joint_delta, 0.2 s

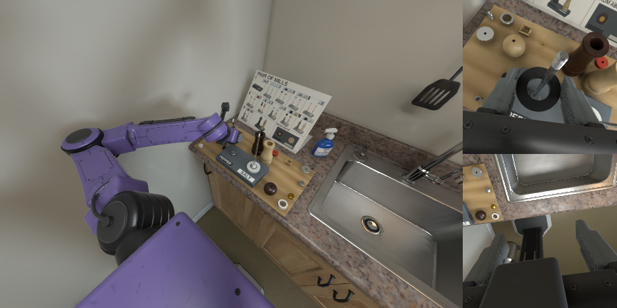R joints 142 0 18 26 58 -159 78, 552 -199 487, 0 0 -100, 0 -100 0, 94. L joints 117 95 64 136 28 81 39, 487 370 159, 68 16 -72, 23 -97 0, 57. Torso joints 805. Base. Head 41 49. Camera 109 52 604, 50 43 -75, 66 -75 0

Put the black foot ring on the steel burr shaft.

R499500500499500500500500 L449492429490422414595490 B500500500
